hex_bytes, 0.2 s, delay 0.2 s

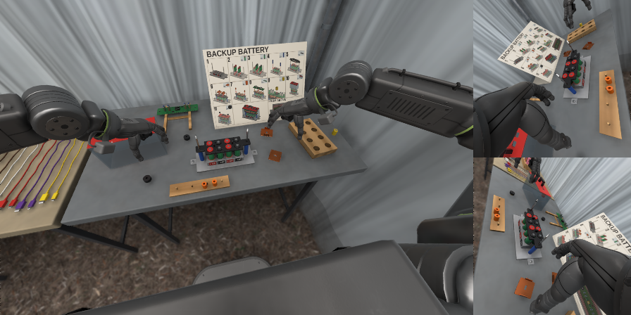R 148 352 373, 0 100 0, -83 0 56, 81, tips 13 -10 103, 20 89 104, 5 90 105, -8 34 55, -18 32 50. L -235 349 298, 0 100 0, -56 0 -83, 68, tips 12 1 104, 20 -80 106, 5 -80 105, -9 -34 55, -18 -33 50. Base. Camera 506, 0 80 61, 100 0 0

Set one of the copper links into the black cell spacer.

7E181589980280379C2B87FF8AE8158007678077FC7928028008008008008008007FA7F480680080080027A800800800800800800800800800800800800800800800800800800
